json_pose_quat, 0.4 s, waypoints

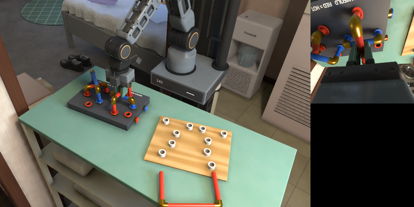R 481 -44 963, 1 1 -100, -12 99 1, 14. Base. Camera 1107 490 1623, -64 -39 -66, -54 84 3
{"arm": {"position": [0.481, -0.044, 0.963], "rotation": [0.005, -0.059, 0.998, 0.004], "gripper": 0.014}, "base": [0.000, 0.000, 0.000]}

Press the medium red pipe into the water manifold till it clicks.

{"arm": {"position": [0.481, -0.044, 0.965], "rotation": [0.005, -0.063, 0.998, 0.004], "gripper": 0.030}}
